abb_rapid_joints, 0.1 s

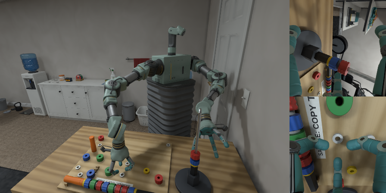R joints 61 72 -89 64 -107 74 42, 399 -611 55, 0 0 -100, -32 95 0, 37, tips 0 -26 133, 23 13 133, -23 13 133. L joints 80 -12 -115 63 32 -43 -48, 630 -236 182, 71 -50 -50, 64 16 75, 142, tips 0 82 147, 71 -41 147, -71 -41 147. Torso joints 505. Base. Camera 968 -763 671, -83 44 -35, 48 87 -4
T_ROB_R: MoveAbsJ [61.4,71.5,-89.4,64.1,-106.7,73.9,42.2], vmax, fine, tool0;
T_ROB_R: g_MoveTo 36.8;
T_ROB_R: Set_thumb [0.0,-26.4,132.9];
T_ROB_R: Set_index [23.0,13.3,132.8];
T_ROB_R: Set_middle [-22.8,13.3,132.6];
T_ROB_L: MoveAbsJ [80.4,-12.1,-114.6,63.1,31.8,-43.4,-47.8], vmax, fine, tool0;
T_ROB_L: g_MoveTo 142.1;
T_ROB_L: Set_thumb [0.0,82.0,146.6];
T_ROB_L: Set_index [71.1,-41.0,146.5];
T_ROB_L: Set_middle [-71.0,-41.1,146.6];
Set_torso [504.5];
Set_base [0.0,0.0,0.0];

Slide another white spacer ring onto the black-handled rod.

T_ROB_R: MoveAbsJ [60.7,71.3,-89.3,63.9,-106.2,73.0,42.4], vmax, fine, tool0;
T_ROB_R: g_MoveTo 36.7;
T_ROB_R: Set_thumb [0.0,-26.3,132.9];
T_ROB_R: Set_index [23.3,13.5,132.7];
T_ROB_R: Set_middle [-23.2,13.9,132.6];
T_ROB_L: Set_middle [-71.1,-41.1,146.5];
Set_base [-0.2,0.0,0.0];
